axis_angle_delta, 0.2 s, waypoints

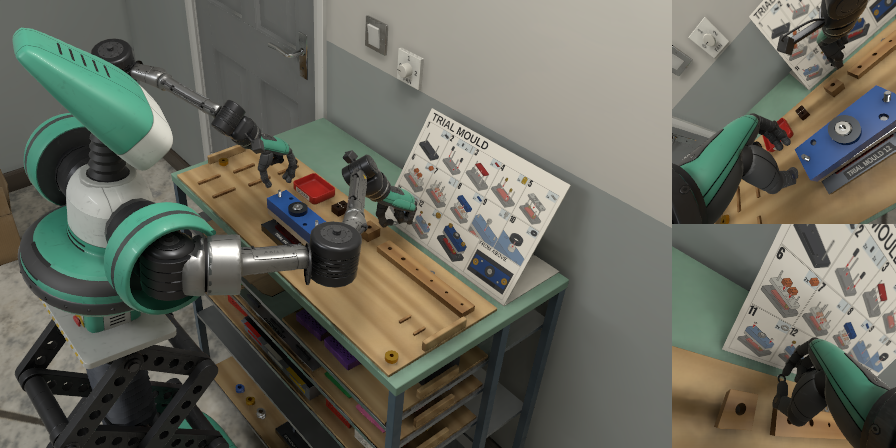R 665 -131 49, 1 -1 -100, 96 -27 1, 3, tips 18 34 106, 18 58 108, 6 44 64, -10 42 58, -22 41 52. L 477 96 140, 1 1 -100, -100 9 -1, 35, tips 15 -22 124, 23 -72 125, 6 -72 125, -10 -41 65, -21 -39 59. Base. Camera -306 -1141 1121, 49 63 -61, 79 -61 0

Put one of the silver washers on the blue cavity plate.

right position: -1.5 1.6 3.9; rotation: 0.18 0.94 0.28 0.2; gripper: 0.0; thumb: 0.0 0.4 -0.2; index: 0.1 -0.3 -0.3; middle: 0.0 0.0 0.0; ring: 0.0 0.0 0.0; little: 0.0 0.0 0.1
left position: 0.4 5.7 -1.4; rotation: 0.89 0.44 0.11 0.3; gripper: 3.7; thumb: 0.0 0.2 0.0; index: 0.0 0.0 0.0; middle: 0.0 0.0 0.0; ring: 0.0 0.0 0.2; little: 0.0 0.1 0.0
base: 0.0 0.0 0.0
